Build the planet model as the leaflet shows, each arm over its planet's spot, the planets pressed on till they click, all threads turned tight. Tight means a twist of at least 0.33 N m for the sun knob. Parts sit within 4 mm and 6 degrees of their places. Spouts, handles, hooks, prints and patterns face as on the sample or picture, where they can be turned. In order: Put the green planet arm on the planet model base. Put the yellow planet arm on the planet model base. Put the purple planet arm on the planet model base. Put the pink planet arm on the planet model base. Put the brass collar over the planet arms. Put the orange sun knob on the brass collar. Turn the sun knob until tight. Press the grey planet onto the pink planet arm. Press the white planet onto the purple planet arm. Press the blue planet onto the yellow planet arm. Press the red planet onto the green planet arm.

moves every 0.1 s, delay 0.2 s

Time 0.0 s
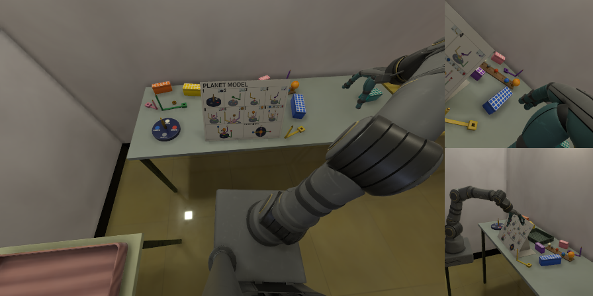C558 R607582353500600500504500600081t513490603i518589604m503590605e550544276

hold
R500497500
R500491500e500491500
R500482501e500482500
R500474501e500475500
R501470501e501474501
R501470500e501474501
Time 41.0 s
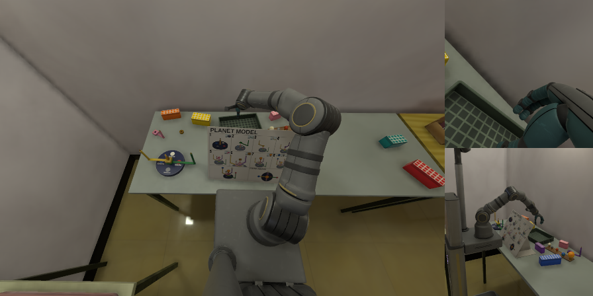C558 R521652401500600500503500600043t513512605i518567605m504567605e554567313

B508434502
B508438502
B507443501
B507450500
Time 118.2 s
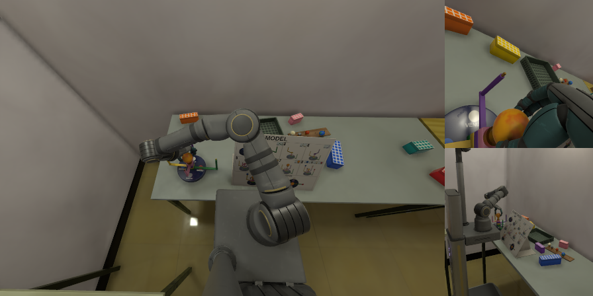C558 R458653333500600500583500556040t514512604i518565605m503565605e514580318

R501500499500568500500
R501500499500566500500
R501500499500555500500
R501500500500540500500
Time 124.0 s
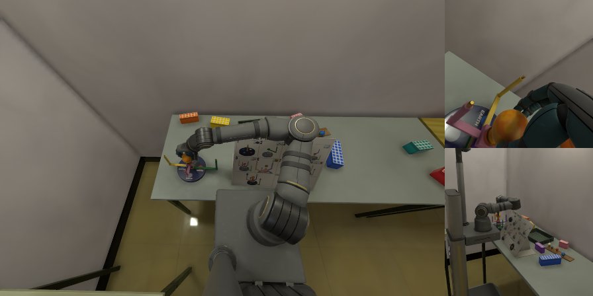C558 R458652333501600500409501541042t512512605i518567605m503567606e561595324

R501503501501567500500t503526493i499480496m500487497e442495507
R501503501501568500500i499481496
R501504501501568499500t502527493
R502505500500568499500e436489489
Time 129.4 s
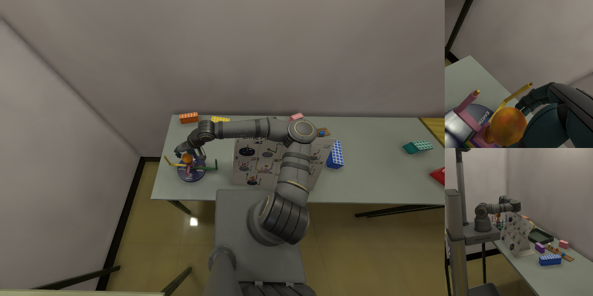C558 R458652333500600500401500511058t513504605i517574605m504575605e562600325

R500499499500504500500t500504500i500495500m500495500
R500499500500505501500t500504500i500495500m500495500
R500500500500508501500t500504500i500495500m500495500
R501500500500514500500t500504500i501500500m500495500
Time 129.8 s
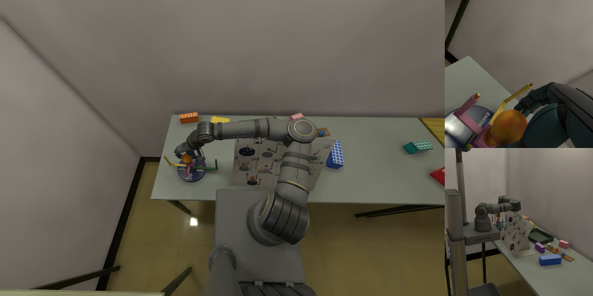C558 R458652333500600500401500514049t513508605i517568605m504569605e562599325

R501501500500523500500t500499500i500501500m499500500e495487499
R501502500500538499500t501509499i500494499m500497499
R501502500500552500500t502519497i499486498m500493498e476482503
R501502501500562500500t502527493i499481496m500490497e462485506
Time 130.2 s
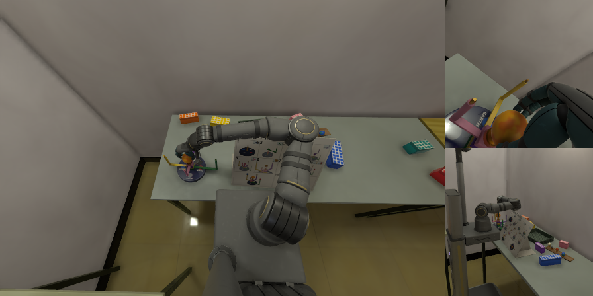C558 R458652333500600500404500529044t512510605i518567605m504566606e562596324

R501502501500566501500t502525494m500489498
R501503501500568500500t502526494i499480496m500488498e441496507
R501503501501568500500
R502504501500568499500t501526493
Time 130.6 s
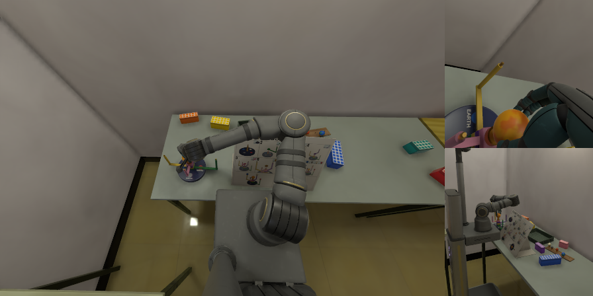C558 R457652333500600499445501583039t513514604i518565605m503566605e550590326

R502505500500568499500i499482496e436490489
R503506499499568498500e439479480
R503506499500568499500e443474473
R503506499500568499500e449481471
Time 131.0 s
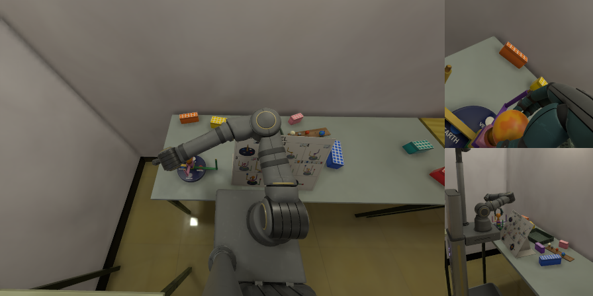C558 R457652333499600500524500597039t513513604i518564605m503565605e529589326

R502506499500568500500e457492475
R501505498499568500500e466505483
R501505498499568501500
R501505498499568501500
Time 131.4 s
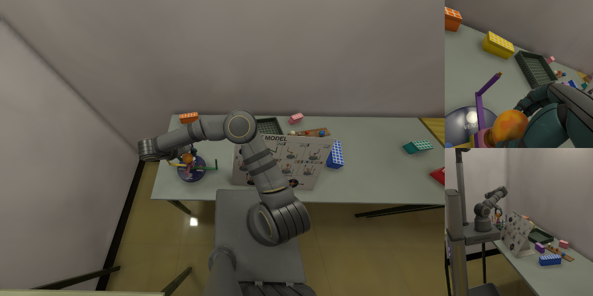C558 R458652334500600501588499547039t513513604i518564605m503565605e510581317

R500505498499566500500
R500505498498555500500
R499505498498541500500
R499505498499524501500
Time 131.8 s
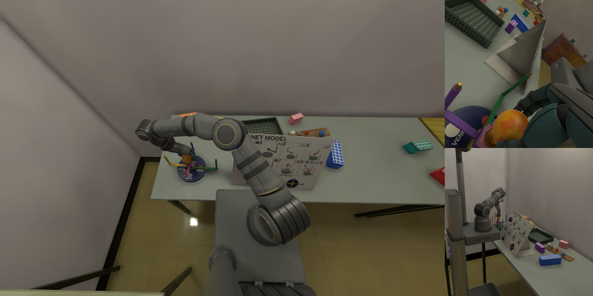C558 R458652334500600502594500467039t513513604i518564605m503565605e505586316

R499505498499512501500
Rt503527494
hold
hold
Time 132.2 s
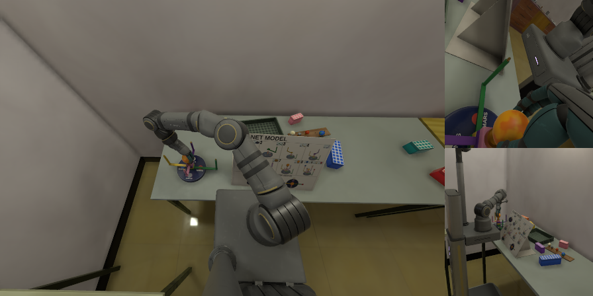C558 R458653333501600501576500435039t513513604i518564605m503565605e506589318

R499501499499499501500t501516497i500490498m500494499
R499498499499497501500t500502500i500499500m500499500
R499497499499495501500t499499500i500501500m500501500
R499498499499492501500t499499500i500501500m500502500
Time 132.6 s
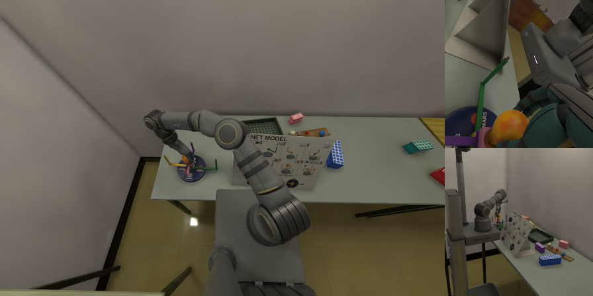C558 R458652333501600501575500434040t513512604i518564605m503565605e506589318

R500498499499484501500t499498500i500501500m500502500
R500499499500474500500t499498500i500502500m500502500
R501499500500458500500t499492500i499507500m500507500
R501500500500444500500i499509500m500507500e497480489
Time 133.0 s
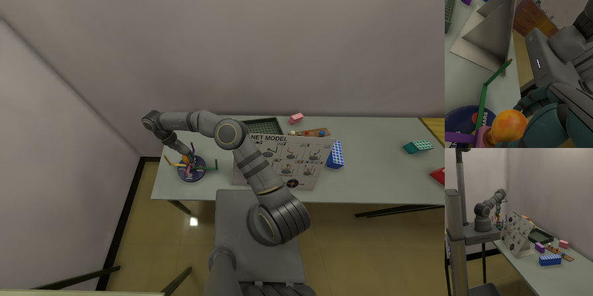C558 R458652333500600500581500442044t514510604i518567605m503567605e506588317

R501499500500436500500t500495500i500506500
R501499500500433500500t500499500i500502500
R501499500500433500500
R501499500500433500500
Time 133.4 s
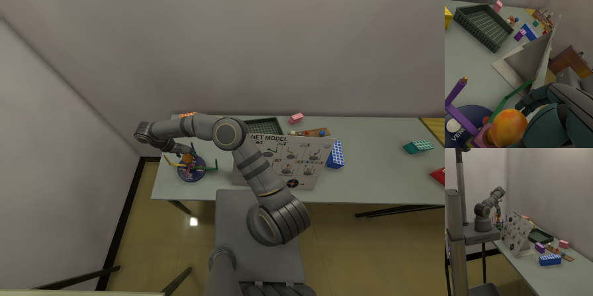C558 R458652333500600500600500499059t513503605i518575605m503574605e505582314

R501499500500433500500
R501500500500433500500
R501500499500433500500
R502500499500433500500
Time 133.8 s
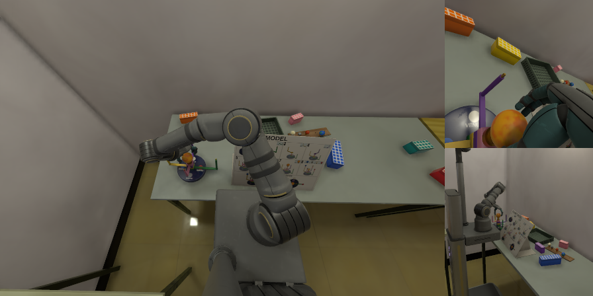C558 R458651333499600500568500573059t513503605i518575605m503575605e513571312

R502500499500433500500
R502500500500433500500
R501500500499433500500
R501500500499435500500e544502504
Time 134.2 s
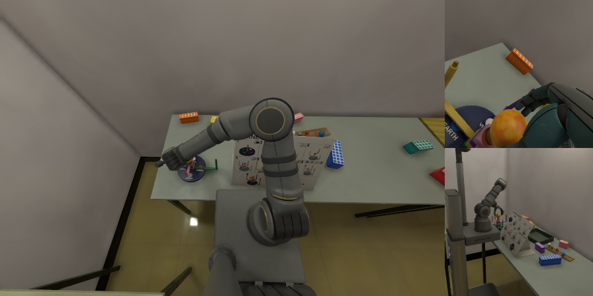C558 R458652333500600500492500600059t513504605i518575605m503575605e528561309

R501499500499442500500e539510511
R501498501500449501500e536522519
R500498502500456502500e539542530
R500499502500465502500e537552532
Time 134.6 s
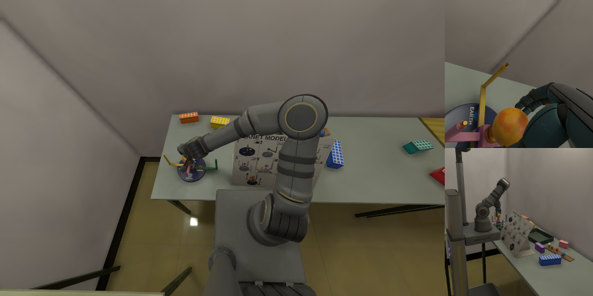C558 R458652332502600499423502563059t513504605i518575605m503575605e543560309

R500499502500474501500e529552527
R500500500500481500500e522552522
R500500498499486500500e521573523
R501499501500492500500e519574518
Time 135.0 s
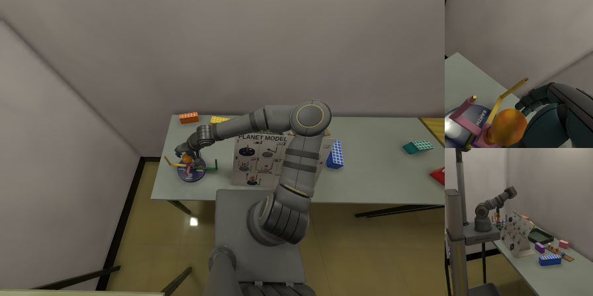C558 R458652333500600500403500523059t513504605i518575605m503575605e556575318

hold
hold
hold
hold
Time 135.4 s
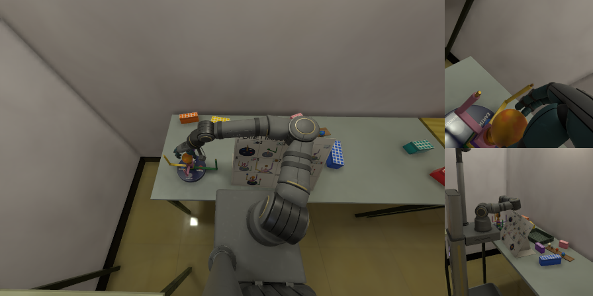C558 R458652333500600500401500510059t513504605i518575605m503575605e562597324

hold
R500500499500501500500t500504500i500497500m500496500
Rt500505500i500496500m500495500
R500500499500503500500i500496500m500495500
R500500499500504500500t500504500i500496500m500495500e501500500
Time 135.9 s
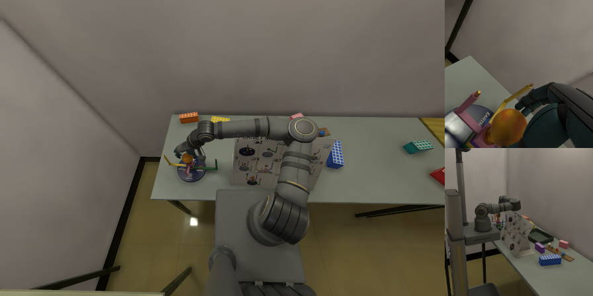C558 R458652333500600500401500511055t513505605i518573605m503573605e562598324

R501499500500506500500t500504500i500496500m500495500
R501499500500508501500t500504500i500495500m500495500
R501500500500514500500t500504500i500495500m500495500
R501501500500523500500t500504500i500500499m500500499
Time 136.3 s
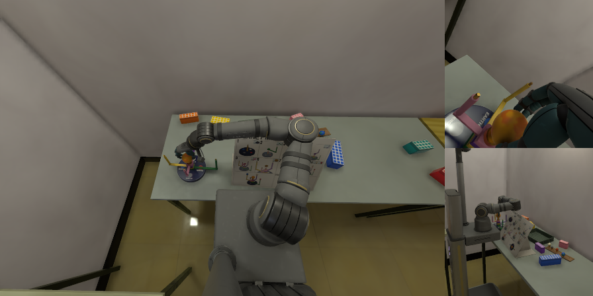C558 R458652333500600500401500516045t513510605i518568605m503567605e562597324

R501502500500538500500t501505499i500497499m500497499e488482500
R501502501500550500500t502515498i499490499m500494499
R500501501500548501500t504524495i499483498m500489498e475490505
R500501501500538501500t505525494i499482497m500488497
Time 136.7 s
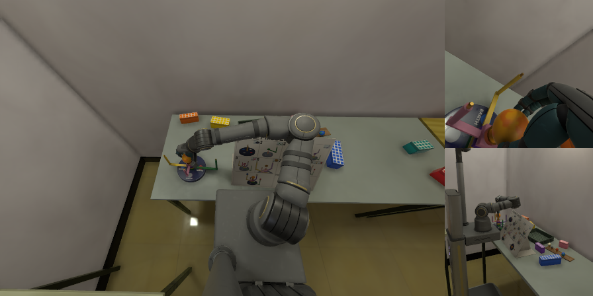C558 R458652333501600500412501547042t511513604i518567605m503567605e560592324

R501501501500529501500t506527493i499481496m500488497
R501499500500495500500t507528493e504500499
hold
Rt508528493
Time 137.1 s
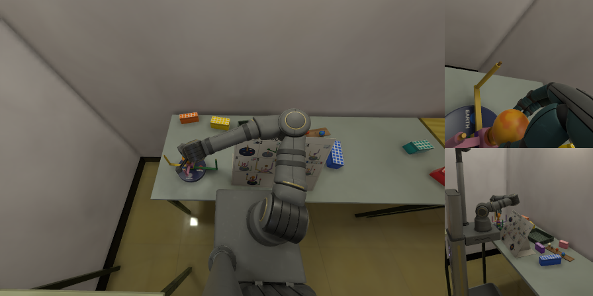C558 R458652333499600500441500580040t509513604i518565605m503566605e552589325

hold
hold
R500503499500502500500t503530491i499480495m501489497
R500507499500504500500t504532490i499479495m501488497
R500510499500508500500t504533490
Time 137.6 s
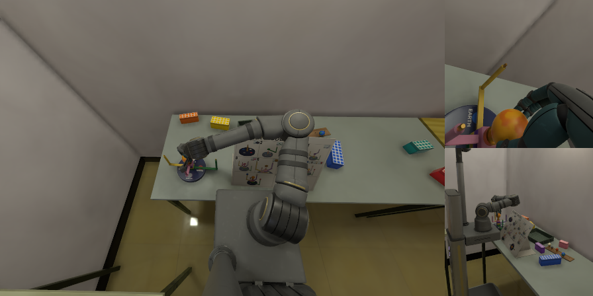C558 R458652333500600500430500571040t514513605i518565605m503565605e555590325

R500512499499513500500i500478495
R500512500499521500500t504532490e481505505
R499512500499528499500e473504506
R499512500499533499500e466504505
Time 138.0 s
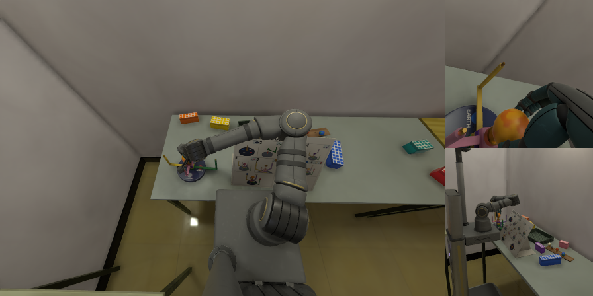C558 R457653333499600500436499577039t511513604i518565605m503565605e552589326

R500511501499535499500e465504504
R500511501499535499500t510532491e465506503
R500511501499534499500e466507502
R501511501499529499500e471508501
